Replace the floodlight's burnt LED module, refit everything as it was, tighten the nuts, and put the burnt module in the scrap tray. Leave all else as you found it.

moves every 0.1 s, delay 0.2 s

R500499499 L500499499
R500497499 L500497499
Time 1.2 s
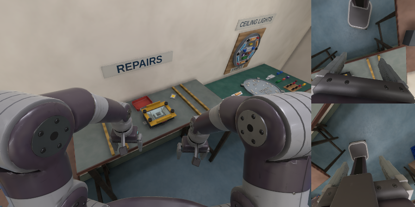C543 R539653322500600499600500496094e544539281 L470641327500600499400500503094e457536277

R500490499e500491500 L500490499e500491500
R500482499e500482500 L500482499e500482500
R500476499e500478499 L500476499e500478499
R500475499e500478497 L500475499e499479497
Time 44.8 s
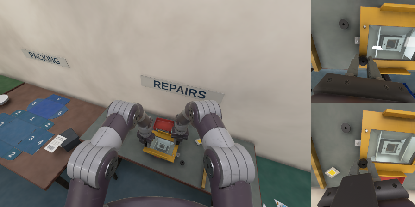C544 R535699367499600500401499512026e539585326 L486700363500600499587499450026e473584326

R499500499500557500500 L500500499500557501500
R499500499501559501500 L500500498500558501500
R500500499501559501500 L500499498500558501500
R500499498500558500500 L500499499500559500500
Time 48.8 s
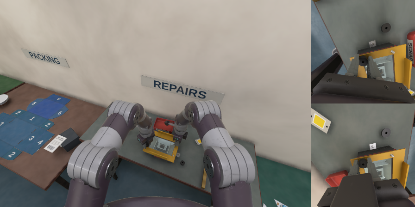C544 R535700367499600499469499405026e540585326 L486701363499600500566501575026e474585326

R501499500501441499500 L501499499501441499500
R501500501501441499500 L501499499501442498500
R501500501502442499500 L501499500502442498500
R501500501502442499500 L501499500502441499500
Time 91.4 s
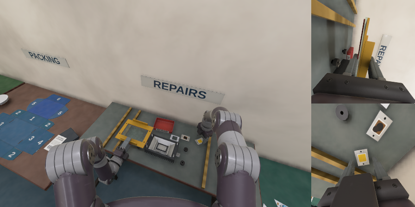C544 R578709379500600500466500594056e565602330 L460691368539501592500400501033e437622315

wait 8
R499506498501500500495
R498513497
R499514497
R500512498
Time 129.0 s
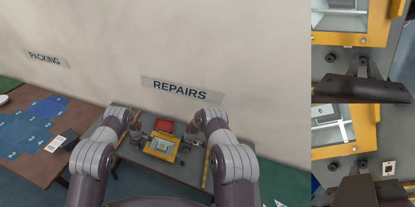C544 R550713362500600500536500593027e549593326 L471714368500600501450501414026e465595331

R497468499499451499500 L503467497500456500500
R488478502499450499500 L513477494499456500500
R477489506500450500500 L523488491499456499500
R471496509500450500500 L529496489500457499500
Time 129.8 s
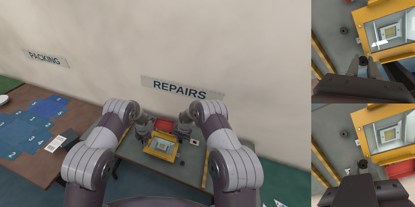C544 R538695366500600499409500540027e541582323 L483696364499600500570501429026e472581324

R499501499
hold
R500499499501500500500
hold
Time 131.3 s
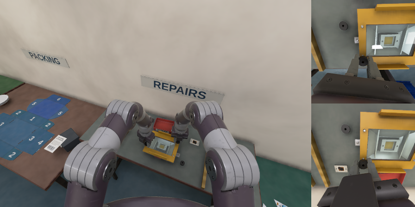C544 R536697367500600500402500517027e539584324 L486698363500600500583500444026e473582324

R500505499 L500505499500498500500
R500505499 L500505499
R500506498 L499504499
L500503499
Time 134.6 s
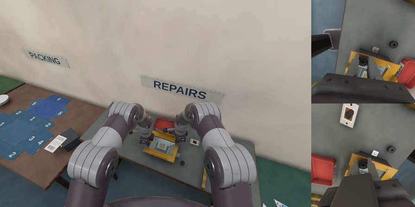C544 R536701367500600499507499400027e540587326 L486701364500600498535502594026e474586327

R501501499501555500500 L501501499501555500500
R501501499501554500500 L501501499501555500500
R501501499501550500500 L501501499501551500500
R501501499501531500500 L501501499501531500500
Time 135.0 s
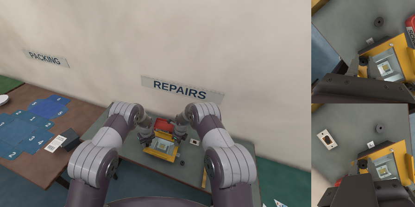C544 R536701367500600499431499428027e540587326 L486701364499600499593501536026e474586326

R500501499501511500500 L500501499501510500500
hold
hold
L500499499500500500500
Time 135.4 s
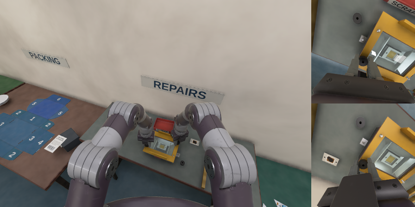C544 R536701367500600499405499468027e540587326 L486701364500600499599500488026e474585326

hold
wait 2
R500501499501474500510 L500500499501477500510
R500501499501449500506 L500500499501453500507
R501500499501442499500 L500501499500446500500
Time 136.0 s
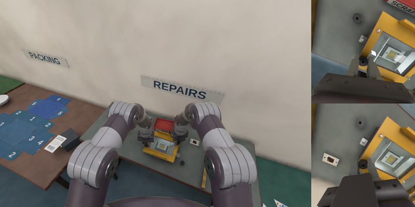C544 R536701367500600499407499464029e540587326 L486701364500600499600500493026e474585326

R501499499501442499500 L500500499500446500500
R499499499500441500500 L500499499501445500500
R499499499500441500500 L500499498501445500500
R500499499500442499500 L500499498500446499500
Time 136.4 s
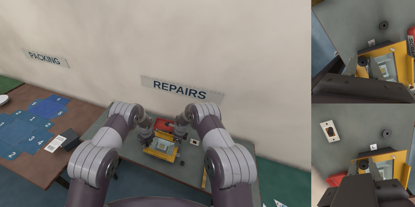C544 R536701367500600500469500405033e540587325 L486702363499600499573501568033e474586326

R500499499500442499500 L500499499500446499500
R500499499500442500500 L499499500500446500500
R500499499500442500500 L500499499500446500500
R500499499500441500500 L500499499501445500500
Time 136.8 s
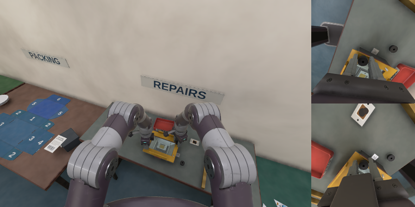C544 R536701367500600500555500416033e539587326 L486702363500600500498500600033e474586326

R500499498500441500500 L500499499501445500500
R500499498501442499500 L500499498500446499500
R500499499501442499500 L500499498500446499500
R499499499500441499500 L499499499500446499500
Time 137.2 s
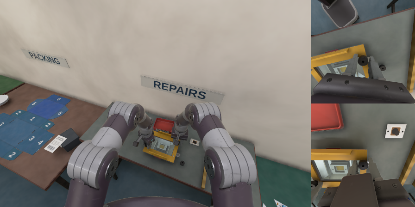C544 R536701367499600500600500491033e540587326 L486702363499600500424499565033e474585326

R499499499500442500500 L499500499500446499500
R500499499500442500500 L500500499500445500500
R500500499500441499500 L500499499500445500500
R500500499500441499500 L500499499501446500500
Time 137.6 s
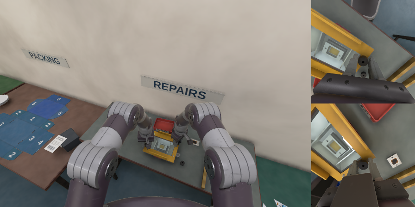C544 R536701367499600500569501572033e540587326 L486702363500600500401500488033e474586326

R500499499501442500500 L500499499501446499500
R500498499501442500500 L500499499500446499500
R500499498500442499500 L499499499500445500500
R500499499500442499500 L500499499501445500500
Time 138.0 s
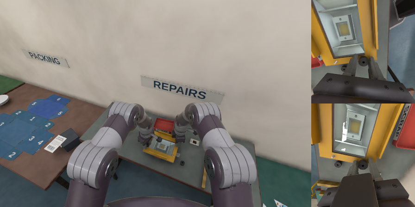C544 R536701367499600500486500599033e540587326 L486702363500600500443500418033e474586326

R500499499500442500500 L500499499501446499500
R500499499501441500500 L500499499500446499500
R499499499501445500500 L500499498500446500500
R499499499500467500500 L500499498500446500500
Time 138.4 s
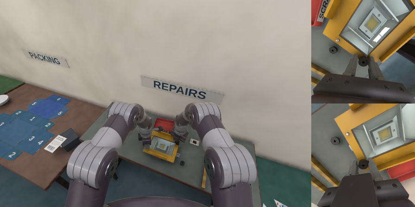C544 R536701367500600499420500560033e540587326 L486702363500600500513500401033e474586326

R500499499500489500500 L499499499501449500500
L499500499501469500500
L500500499500490500500
L500499499
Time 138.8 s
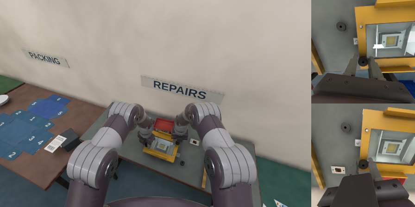C544 R536701367499600500401499511033e540587326 L486702363499600500584501446033e474586326

hold
R500499498500500500467 L500499499500500500467
hold
hold
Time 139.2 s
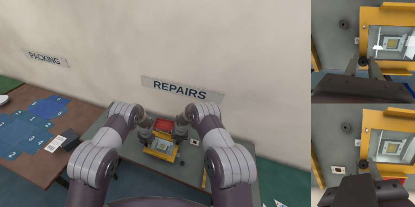C544 R536701367499600500401499512033e540587326 L486702363499600500586500449033e474586326

hold
R500499499500504500500 L500499499501504500500
R500499499500525500500 L500499499500525500500
R500499499500547500500 L500499499500547500500
R500499499500557500500 L500499499500557500500
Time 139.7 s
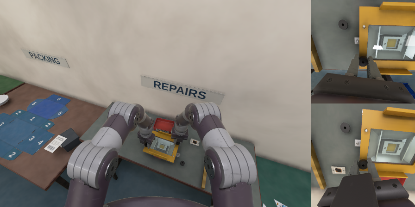C544 R536701367499600500401500513027e540587326 L486702363499600500586500448026e474586326

R500499499500558500500 L500499499500558500500
R500499499500558501500 L499499499500558500500
R500499499500559501500 L499499499500559501500
R499499499500559501500 L499499500500559501500
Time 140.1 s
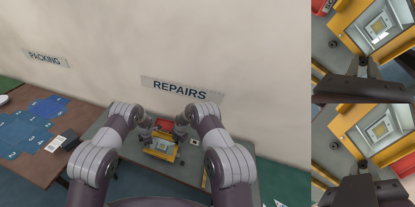C544 R536701367500600500441500581027e539587326 L486702363500600500521500402026e474586326

R499499499500558501500 L499499500500558501500
R499499499500558501500 L499499500500558501500
R499499500500559501500 L500499500500559501500
R499499500501559501500 L500499500500559501500
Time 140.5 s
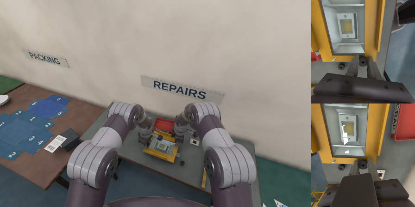C544 R536701367500600499527500596027e539587326 L486702363500600500436500423026e474586326

R499499500501558501500 L500499500500558501500
R500499500501558501500 L500499501501558501500
R500499500501559501500 L500499501501559502500
R500499500501559501500 L500499501501559502500
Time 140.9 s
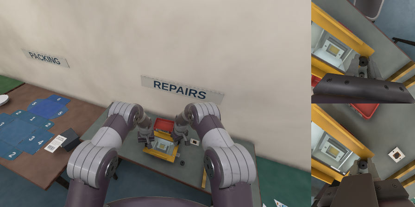C544 R536701367501600499592500539027e539587326 L486702363501600499400501502026e474586326

R500499500501558501500 L500499501501559501500
R500499500501558501500 L501499500502558501500
R500499500501559501500 L501499500502558501500
R501499500502559501500 L501498500502559501500
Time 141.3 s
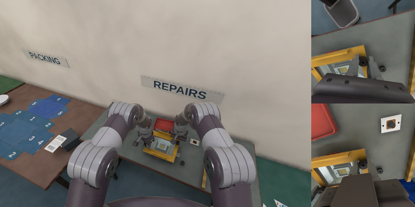C544 R536701367500600499588499452027e540587326 L486702363501600498440502580026e474586326

R501499500502558501500 L501498500502559501500
R501499500501558500500 L501498500502558500500
R501499500501559500500 L501498500502558500500
R501499500501559500500 L501498499501559500500
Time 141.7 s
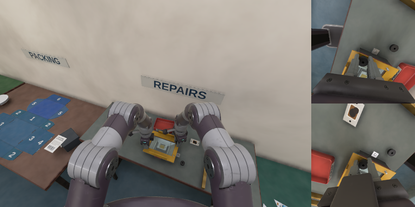C544 R536701366500600498528498404027e540587326 L486702363500600498514502599026e474586326

R501499499501558500500 L501498499501559500500
R501499499501558500500 L501498499501558500500
R501499499501554500500 L501498499501554500500
R501499499501534500500 L501498499501534500500
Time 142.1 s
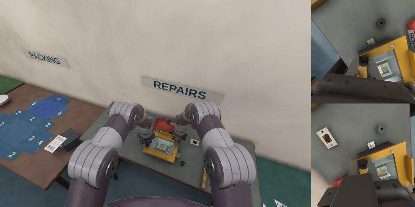C544 R536701367499600499433499425027e540587326 L486702363499600499591501541026e474586326

hold
hold
L500498499
R501499499501496499510 L500498499501496500510
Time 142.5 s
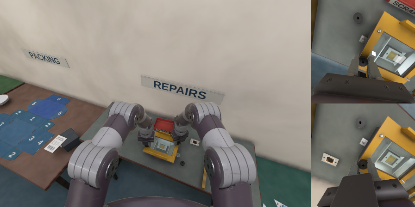C544 R536701367499600499405499469027e540587326 L486702363499600499599501490026e474586326

R501499499501475499506 L500498499501475500507
R500499499501453500500 L500498499501453500500
R499499499500444500500 L500499498500443499500
R500499499500442499500 L500500499500442499500
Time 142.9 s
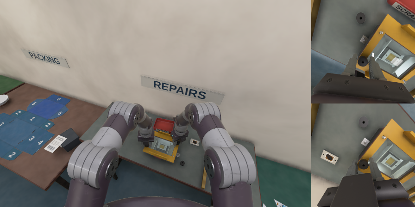C544 R536701367500600500411500454033e540587326 L486702363499600500600501506033e474585326

R500499499501441499500 L499500499500442500500
R499499499500442500500 L500499499500442500500
R500499498500442500500 L500499498501441500500
R500499498500442500500 L500499499501441500500
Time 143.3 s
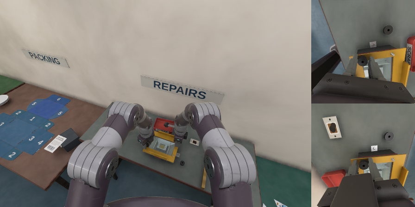C544 R536701367500600500480500402033e540587326 L486702363500600500559500581033e474586326

R500499499500442499500 L500499499500442499500
R500499499500442499500 L499499499500442499500
R499499499500442500500 L499499499500442500500
R499499499500441500500 L500499499500442500500
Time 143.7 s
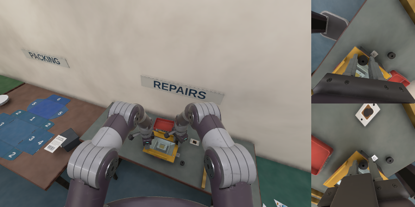C544 R536701367500600500554500416033e539587326 L486702363499600500484500599033e474586326

R500499499500441500500 L500499498500441499500
R500499499500442500500 L500499498500441499500
R500499499501442499500 L500499499501442499500
R500499499501442499500 L500499499501442500500
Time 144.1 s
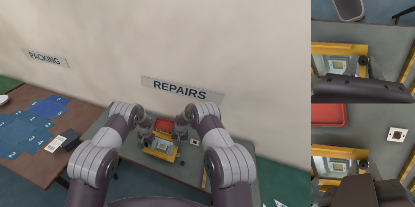C544 R536701367499600499600501502033e540587326 L486702363500600500408500539033e474586326

R500499498500442499500 L499499499500442500500
R500499498500442500500 L500499499500442499500
R500499499500442500500 L500499499500441499500
R500499499500441499500 L500499499500441499500
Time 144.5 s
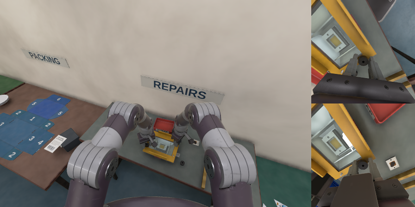C544 R536701367500600500570500572033e539587326 L486702363499600500407499462033e474586326

R500499499501441499500 L500500499501442500500
R499499499501442500500 L499499499501442500500
R500499499500442500500 L500499499500442499500
R500499499500442499500 L500499499500442499500
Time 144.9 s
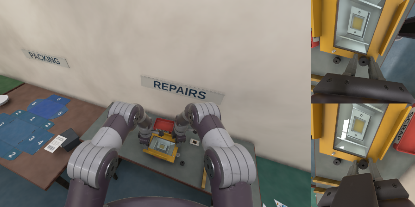C544 R536701367500600499487501599033e539587326 L486702363500600500472499404033e474586326

R500499499501442499500 L500499499501442500500
R500499499501446500500 L500499499501445500500
R500499499500467500500 L500499498500466500500
R500499498500489500500 L499499498500489500500
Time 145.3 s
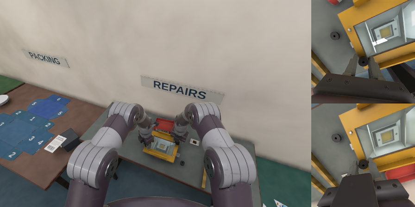C544 R536701367500600500409500542033e539587326 L486702363500600500566500425033e474586326

R499499499500498500500
hold
R500499499 L500499499
R500499499500500500467 L500499499500500500467
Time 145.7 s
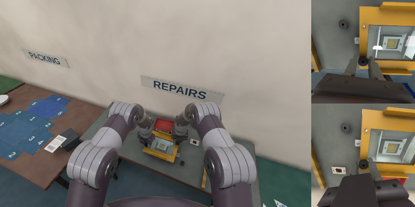C544 R536701367500600500401500513033e539587326 L486702363500600500586500448033e474586326

hold
hold
hold
R500499499500505500500 L500499499500504500500
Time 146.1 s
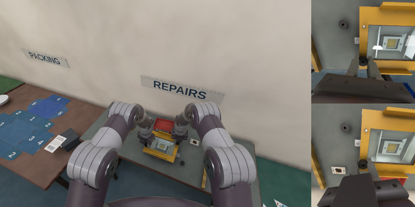C544 R536701367500600500401500513027e540587326 L486702363500600500586500448026e474586326

R500499499500525500500 L500499499500525500500
R500499499500547500500 L500499499500547500500
R500499499500557500500 L500499499500557500500
R500499499500558501500 L500499499500559501500
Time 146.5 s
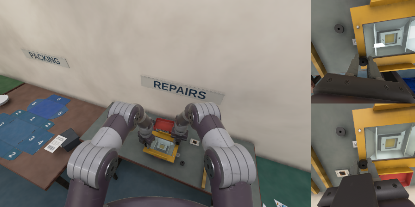C544 R536701367500600500408500539026e540587326 L486702363500600500569500427026e474586326

R500499499500558501500 L500499499500558501500
R499499499500559501500 L500499499500558501500
R499499499500559501500 L499499500500559501500
R499499499500558501500 L499499500500559501500
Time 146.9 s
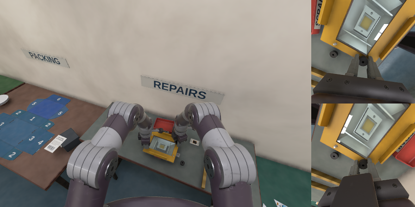C544 R536701367500600500473501596026e540587326 L486702363500600500487500401026e474585326

R499499499501558501500 L500499500501558501500
R499499500501559501500 L500499500501558502500
R499499500501559501500 L500499500501559502500
R500499500501558501500 L500499500501559501500
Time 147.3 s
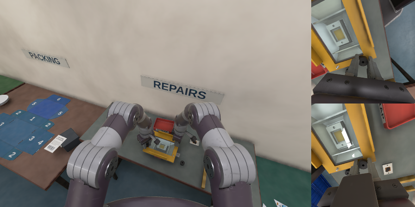C544 R536701367501600499559500581026e539587326 L486702363501600499414500449026e474586326

R500499500501558501500 L500499500501559501500
R500498500501559501500 L500499500501558501500
R500498500501559501500 L500499500501558501500
R500498500501558501500 L500499500501559501500
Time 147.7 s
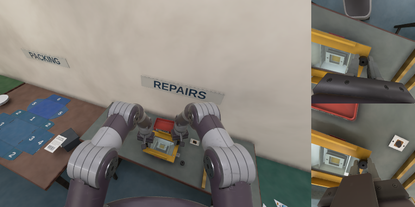C544 R536701367500600499600500505026e540587326 L486702363501600499407501536026e474586326

R500498500501558501500 L501499500501559501500
R500498500501559501500 L501499500501558501500
R501498500501559500500 L501499500501558501500
R501498500501558500500 L501499500501559501500
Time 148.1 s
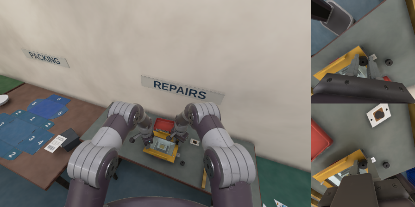C544 R536701367500600498566499425026e540587326 L486702363500600499470501595026e474586326

R501498500501558500500 L501499500501559500500
R501498500501559500500 L501499500501558500500
R501498500501559500500 L501499499501558500500
R501498499501558500500 L501499499501559500500
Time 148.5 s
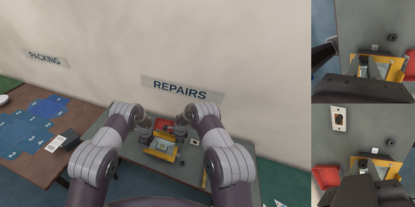C544 R536701367500600499493499400026e540587326 L486702363500600499547501589026e474586326

R501498499501558500500 L501499499501559500500
R501498499501554500500 L501499499501554500500
R501498499501533500500 L500499499501533500500
R501498499501512500500 L500498499501511500500
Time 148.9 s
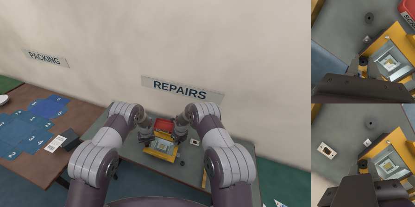C544 R536701367499600499412499452026e540587326 L486702363499600499600501508026e474586326

hold
hold
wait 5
R501498499500499500510 L500497499501500500510
R501498499500499500506 L500497499501500500507
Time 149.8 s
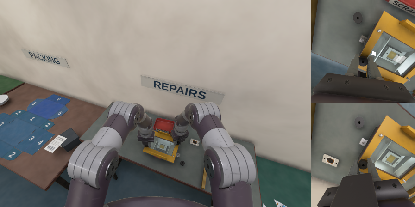C544 R536701367499600499404499471026e540587326 L486702363499600499599500489026e474586326

hold
hold
R499500498501488500500 L500500499500487500500
R499499499501468499500 L500500499500463499500
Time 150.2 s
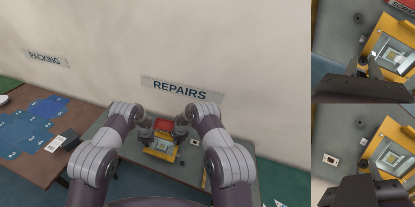C544 R536701367499600499404499471032e540587326 L486701363499600500599501489033e474585326

R500499499500454499500 L500499499500447499500
R500499498500450500500 L500499499500443500500
R500499498500450500500 L500499499501442500500
R500499499500450499500 L500499499501442500500
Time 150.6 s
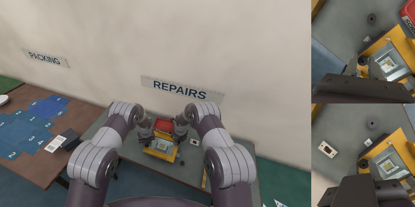C544 R536701367500600500425500434032e539587326 L486701363500600500593500537033e474585326

R499499499500450499500 L500499499500442500500
R499499499500450500500 L499499499500441499500
R500499499500450500500 L499499499500441499500
R500499499500450500500 L500499498500442500500
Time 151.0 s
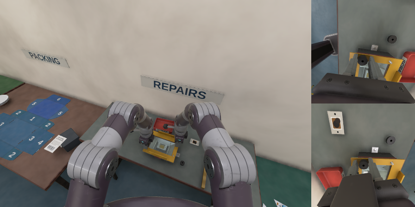C544 R536701367500600500483500402032e539587326 L486701364499600500540500592033e474585326

R500499499500450500500 L500499498500442500500
R500499499500450500500 L500499499500442499500
R500499498500450499500 L500499499500455499500
R500499499501450499500 L500499499500479500500
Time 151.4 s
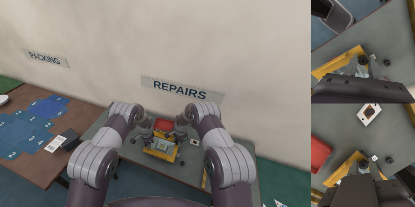C544 R536701367500600500556500417032e540587326 L486701363499600500453500588033e474585326

R499499499501461500500
R500499499500482500500
hold
hold
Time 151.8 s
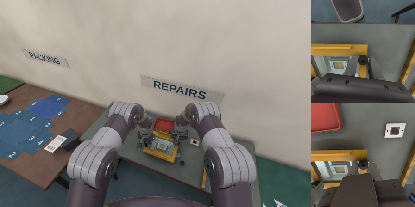C544 R536701367500600500599500483032e540587326 L486701363500600499415500553033e474585326

hold
hold
hold
L499500499
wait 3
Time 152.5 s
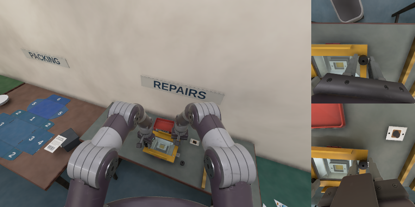C544 R536701367500600500599500486032e540587326 L486701363500600499416500553033e474586326

R499499498500500500467 L500499498501500500467
hold
L500499499500500500500
hold
